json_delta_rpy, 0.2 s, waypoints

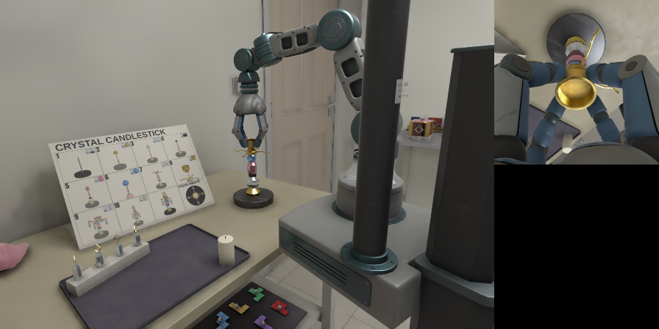R 503 23 218, 0 0 -100, -99 -12 0, 38, tips 0 -29 157, 28 0 157, 0 28 157, -30 0 157. Base. Camera -323 558 421, 82 -51 -28, -54 -84 -4

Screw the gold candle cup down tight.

{"arm": {"position": {"x": 0.0, "y": 0.0, "z": -9.1}, "rotation": {"roll": 0.0, "pitch": 0.0, "yaw": -1.5}, "grip": 0.15, "thumb": {"thumb_x": 0.0, "thumb_y": 28.9, "thumb_z": -16.2}, "index": {"index_x": -41.1, "index_y": 0.0, "index_z": -27.5}, "middle": {"middle_x": 0.0, "middle_y": -44.2, "middle_z": -29.7}, "ring": {"ring_x": 43.1, "ring_y": 0.0, "ring_z": -27.7}}, "base": {"forward": 0.1, "left": 0.0, "turn_left": 0.0}}
